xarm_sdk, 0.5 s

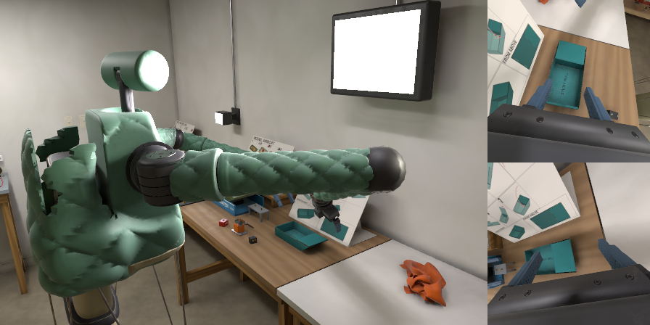R 799 -97 167, 49 30 -81, 1 -94 -34, 108. L 784 174 160, 2 -70 -71, -100 -2 0, 62. Base. Camera -208 -1162 832, 48 83 -27, 86 -51 -4
right.set_servo_cartesian([799.4, -96.7, 166.7, -157.1, -27.8, -10.5])
right.set_gripper_position(831)
left.set_servo_cartesian([784.0, 173.5, 160.0, -179.8, -44.8, -88.9])
left.set_gripper_position(475)
base.move(0.0, 0.0, 0.0)

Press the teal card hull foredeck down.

right.set_servo_cartesian([800.5, -95.5, 164.5, -157.4, -27.7, -10.4])
left.set_servo_cartesian([785.6, 178.7, 165.9, -179.9, -45.9, -89.2])
left.set_gripper_position(850)
base.move(0.0, -0.1, -0.1)
